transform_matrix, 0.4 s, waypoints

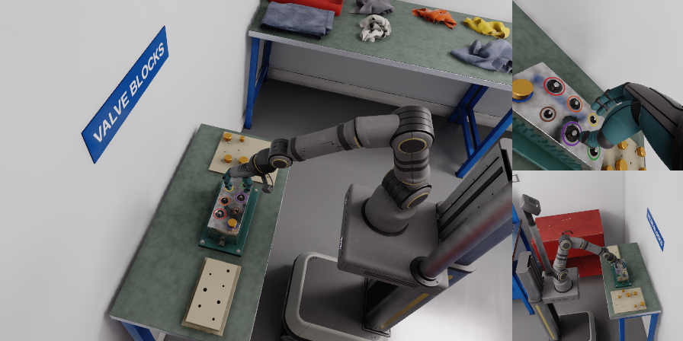R 523 73 132, 0 1 -100, 100 -4 0, 38, tips 13 14 104, 20 65 106, 6 65 105. Base. Camera 391 686 1018, 8 -62 -78, -97 -24 9
matrix: 0.040 0.999 0.000 0.523 0.999 -0.040 0.006 0.073 0.006 0.000 -1.000 0.132; gripper: 0.038; thumb: 0.013 0.014 0.104; index: 0.020 0.065 0.106; middle: 0.006 0.065 0.105
base: 0.000 0.000 0.000

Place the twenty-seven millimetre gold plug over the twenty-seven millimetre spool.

matrix: 0.379 0.926 -0.002 0.548 0.926 -0.379 0.001 -0.092 0.000 -0.002 -1.000 0.097; gripper: 0.037; thumb: 0.013 0.014 0.105
base: 0.000 0.000 0.001
